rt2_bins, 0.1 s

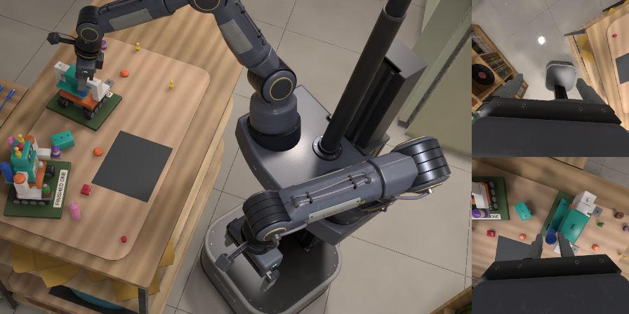R 472 -528 1036, 17 -11 -98, -53 -85 0, 31. L 475 198 1190, 0 0 -100, 0 -100 0, 110. Base. Camera 860 432 2237, -42 -36 -83, -79 60 13

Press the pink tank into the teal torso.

0 129 131 140 128 128 128 169 128 128 128 128 128 128 0 128 128 128
